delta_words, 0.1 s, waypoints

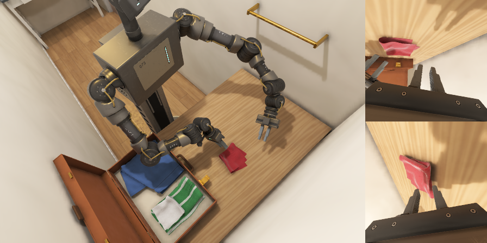R 83 1078 425, 53 79 -30, -59 60 53, 32. L 291 1027 437, -34 52 -78, 83 -23 -52, 19. Base. Camera 1927, -12 87 48, 99 14 0

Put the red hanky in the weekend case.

R left 11 up 9 near 4 tipnear 1 ccw 7 tipleft 1 L left 1 ccw 1 B500500500
